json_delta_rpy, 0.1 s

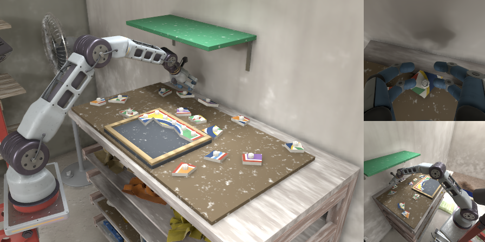R 1092 326 64, 57 33 -75, 50 -86 0, 34, tips 18 -25 130, 18 25 131, -18 25 131, -18 -25 130. Base. Camera 396 -1129 712, 37 80 -47, 91 -42 0

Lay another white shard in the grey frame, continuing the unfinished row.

{"arm": {"position": {"x": -0.1, "y": -0.1, "z": -4.8}, "grip": 0.20, "thumb": {"thumb_x": 0.0, "thumb_y": 1.5, "thumb_z": 0.0}, "index": {"index_x": 0.0, "index_y": -1.6, "index_z": 0.0}, "middle": {"middle_x": 0.0, "middle_y": -1.5, "middle_z": 0.0}, "ring": {"ring_x": 0.0, "ring_y": 1.5, "ring_z": 0.0}}}
